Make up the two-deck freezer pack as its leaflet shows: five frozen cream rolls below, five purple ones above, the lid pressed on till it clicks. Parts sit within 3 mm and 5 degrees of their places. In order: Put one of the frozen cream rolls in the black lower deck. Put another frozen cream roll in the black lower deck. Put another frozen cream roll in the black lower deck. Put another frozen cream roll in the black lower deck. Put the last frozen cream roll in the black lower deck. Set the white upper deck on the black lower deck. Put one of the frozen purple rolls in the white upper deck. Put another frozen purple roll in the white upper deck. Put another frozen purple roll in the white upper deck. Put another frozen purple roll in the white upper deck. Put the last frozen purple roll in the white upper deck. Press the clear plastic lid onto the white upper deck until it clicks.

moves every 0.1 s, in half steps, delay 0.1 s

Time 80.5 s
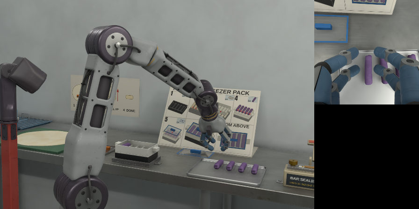C508 R560586600530580552592490462025t518479647i518521646m482521647r482479647e467496522

R506528499
hold
hold
R500500500
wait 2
R498508499500502500500
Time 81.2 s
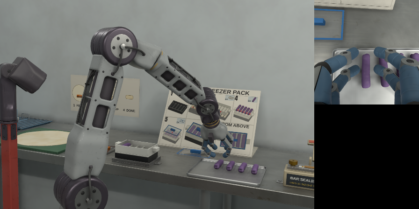C508 R561591600531580552592489462025t518479647i518521646m482521647r482479647e470497523

R499518497
R498530499500502500500
R500534500500502500500
R500530500
R500520500
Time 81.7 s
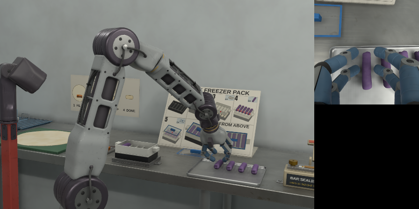C508 R561596599532580551591489460025t518479647i518521646m482521647r482479647e472498524

hold
R500502500
hold
hold
R500502500501500503500t500504500i500497500m500497500r500504500
R501502498502500504500t500505500i500496500m500495500r500505500
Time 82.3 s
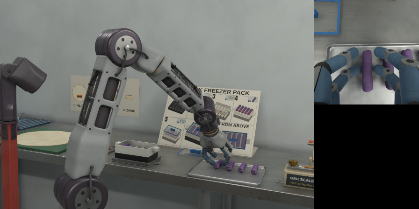C508 R561599599532580551591489460025t518479647i518521646m482521647r482479647e473498525

Rt500505500i500496500m500495500r500505500
R503500499502500501500t500504500i500495500m500495500r500505500
Rt500501499i500499499m500498499r500502499
Rt500501499i500499499m500497499r500503499
Rm500498499
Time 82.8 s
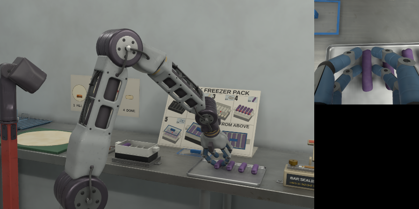C508 R561599599530580552591492460014t518486647i518515646m482517647r482483647e474498525

R500498500499500502500
R500490500
R498478499
R496456499
R490438501
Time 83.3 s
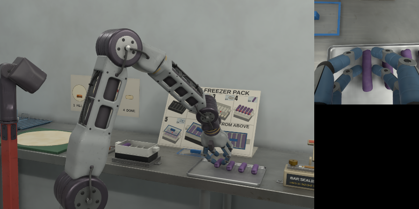C508 R561597599530580552591492460014t518486646i518515645m482517647r482484647e473498525

R471422507
R447422511501500503500
R417444517501498503500
R398472521501498503500
R384492524501498503500
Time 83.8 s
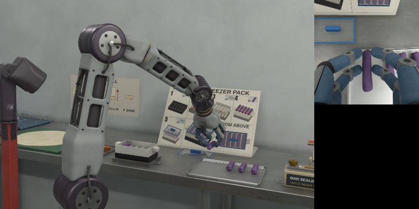C508 R551581601529580552591493460014t518486646i518515645m482517647r482484647e460495518

R382498523
R379500524501498506500
R379500524
R381500525501498506500
R381500525
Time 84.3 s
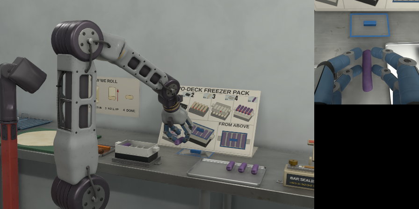C508 R521580607527581553592495461014t518486646i518515645m482517647r482484647e446494508

R381500525501498506500
R381500525
R385502522
R392506522499500504500
R412516517
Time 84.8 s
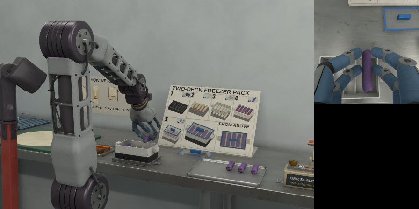C508 R495580612524581554592497462014t518486646i518515645m482517647r482484647e443495497

R436526513
R464528507
R483524503
R497514501
R500506500502498501500
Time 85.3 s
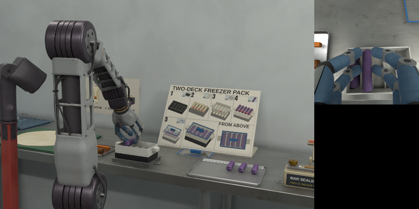C508 R478584616523581553592499461014t518486646i518515645m482517647r482484647e446495497

hold
R500500500
hold
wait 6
Rr500502499
Rt500498500i500502500m500500499r500500499
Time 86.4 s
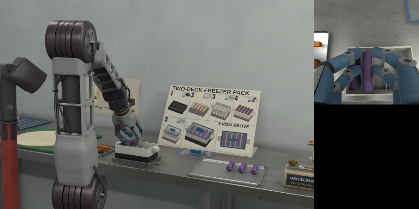C508 R478586616522581554593500462014t518486646i518515645m482517647r482484647e446495498

Rt500495501i500504501m500502500r500497500
Rt500494501i500505501m500504500r500496500
Rr500496500
R500498500
R503488499
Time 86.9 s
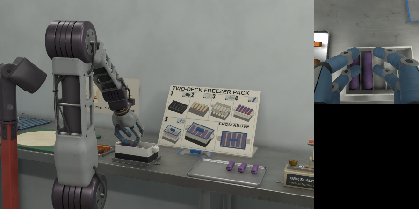C508 R478586616522581554593499462022t518481647i518519646m482519646r482481646e446495498

R512476496
R540470490
R572472485
R598484478499502497500
R612492475499502494500
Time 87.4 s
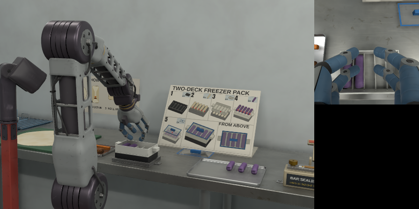C508 R485581614522581554593500462025t518480647i518520646m482521647r482479646e444496496

R617500474
R619500472499500494500
R619500472499500494500
R617500471499500494500
R617502474499502494500
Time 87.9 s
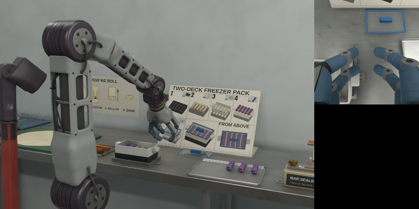C508 R513579608525581554592497462025t518480647i518520646m482521647r482479646e444495504

R616500473499502494500
R616502473499502494500
R616500473499500494500
R617502474499500494500
R616504473499500494500
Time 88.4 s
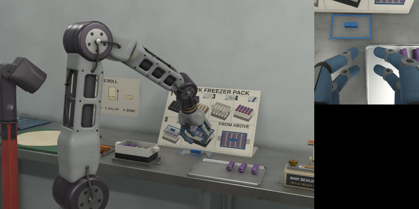C508 R540580602528580553592494461025t518480647i518520646m482521647r482479646e455495515

R607516475499502494500
R595528479
R569544486
R542550491499500497500
R517542497
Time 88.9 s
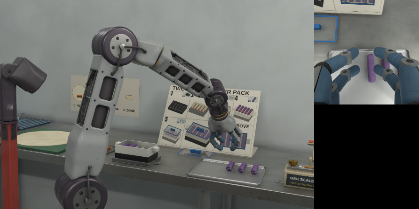C508 R568585595530580552592491461025t518480647i518520646m482521647r482479646e472498522

R507528497
R501514498
hold
hold
hold
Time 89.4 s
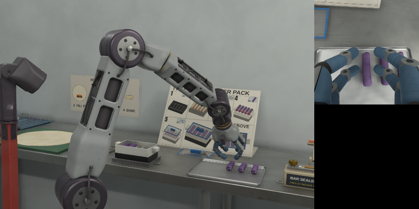C508 R570591595531579552592489462025t518480647i518520646m482521647r482479646e476499524

R501508503
R502516504498496499500
R503530502499494497500
R502534501499494497500
R500530500
R500518500
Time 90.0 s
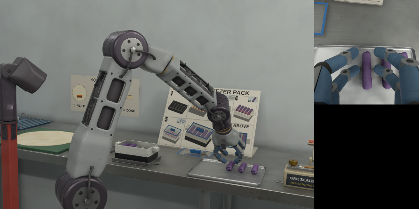C508 R571596595531579553593488464025t518480647i518520646m482521647r482479646e478500525

hold
R500504500
hold
hold
R503502499501500503500t500504500i500497500m500497500r500503500
R503502499502500504500t500505500i500496500m500495500r500504500
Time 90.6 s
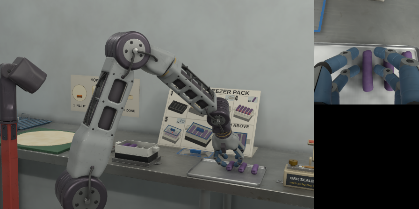C508 R571599595530579553593488465025t518480647i518520646m482521647r482479646e479500526

Rt500505500i500496500r500504500
R500500500t500504500i500495500m500495500r500504500
Rr500504500
Rt500502499i500498499m500497499r500502499
hold
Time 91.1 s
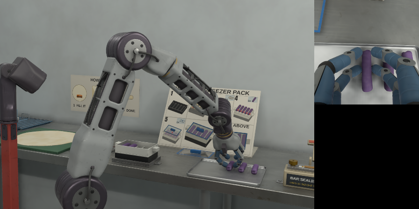C508 R571599595529579554593490465013t518486647i518515646m482516647r482483647e480500526

R500498500499500502500
R500492500i500501500
R500480500
R497460501
R494442501
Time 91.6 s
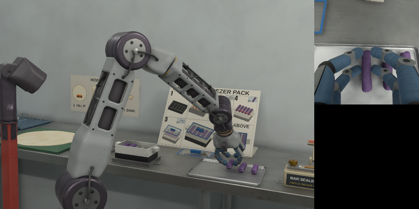C508 R571597595528580553593490465011t518487646i518514646m482516647r482483646e480500526

R478428505502500501500
R458424509
R428440515501500503500
R408466521499502504500
R392486522
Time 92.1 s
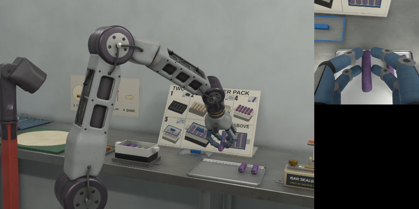C508 R560581597528580554593492464011t518487646i518514646m482516647r482483646e468497521

R389494523502500504500
R388498522502500504500
R389502523501500506500
R386500524
R388500525499500504500
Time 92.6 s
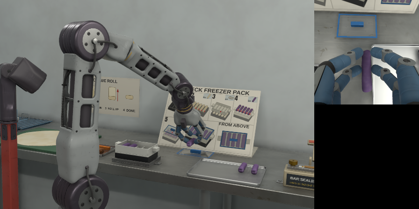C508 R533580603526580554593495463011t518487646i518514646m482516646r482483646e451494513

R386500524501502506500
R386500524
R386500524501500506500
R389500523
R395504522501500506500
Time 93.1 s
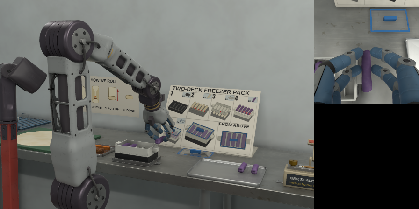C508 R504580609524581554593497462011t518487646i518514646m482516646r482483646e442495501

R403506520
R422518516
R444524513
R470528506
R488522504
